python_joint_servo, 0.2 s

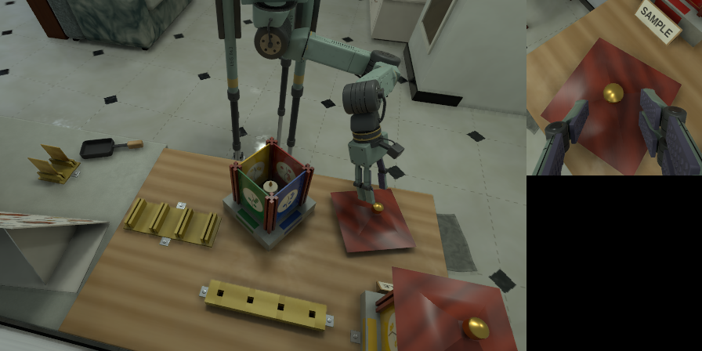R joints -72 80 74 115 121 97 -65, 757 193 129, 45 25 -86, 50 -87 1, 56. Torso joints 617. Base. Camera 1129 -158 724, -60 9 -79, 13 99 2
arm.servo_j([-1.261, 1.404, 1.285, 2.008, 2.113, 1.687, -1.130])
arm.gripper.move(0.056)
torso.move(0.617)
base.move(0.000, 0.000, 0.000)

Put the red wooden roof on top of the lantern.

arm.servo_j([-1.259, 1.395, 1.307, 1.995, 2.138, 1.669, -1.122])
